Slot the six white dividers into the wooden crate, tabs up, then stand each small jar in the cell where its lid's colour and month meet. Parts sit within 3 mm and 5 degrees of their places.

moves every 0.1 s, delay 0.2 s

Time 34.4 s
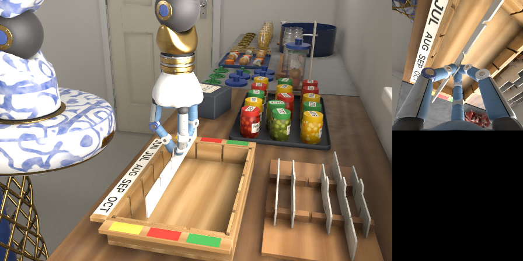C523 R492574415497600502597503476000t500490646i505504646m494504646e447452444

R500502500500500499500
R500503500
R500504500
R500504499501500500500
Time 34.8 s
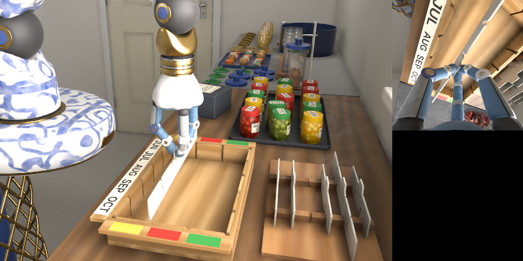C523 R493575415499600502597502477000t500490646i505504646m494504646e447452444

R500503499
R499502498500500500500
R499502498499500500500
R500503500498500500500
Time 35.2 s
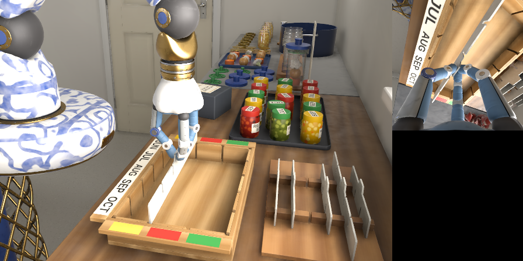C523 R493577415499600503597502477000t500490646i505504646m494504646e449453443

R500505501497500501500
R500504501
R500501501499500500500
hold
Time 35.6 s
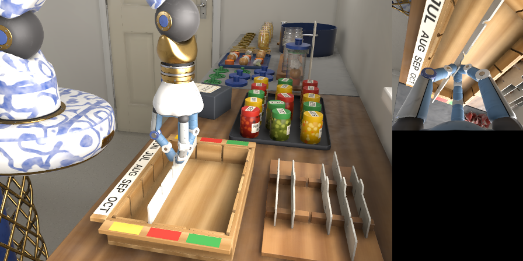C523 R492579415498600500597502477000t500490646i505504646m494504646e450453444

hold
hold
R501501500
R501504500
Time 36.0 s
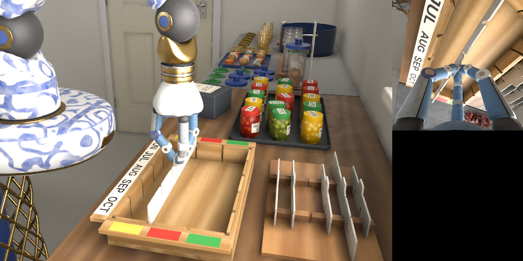C523 R492579415498600499597502477000t500490646i505504646m494504646e450453445

R500505501
R500505500
R500505500
R500505500
